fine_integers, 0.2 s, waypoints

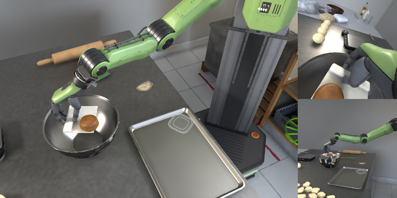R 677 -539 929, 21 7 -98, 43 -90 3, 20, tips 14 27 124, 23 62 126, 4 62 125, -14 62 122. Camera 1104 -86 1583, -66 -26 -71, -36 93 0
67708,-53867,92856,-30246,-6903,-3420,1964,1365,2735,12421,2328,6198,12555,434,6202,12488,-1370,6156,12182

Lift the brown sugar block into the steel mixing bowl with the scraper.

67712,-53862,89856,-29693,-6984,-3244,475,1963,6823,10524,1995,4271,11750,454,5122,12019,-1315,5639,12014
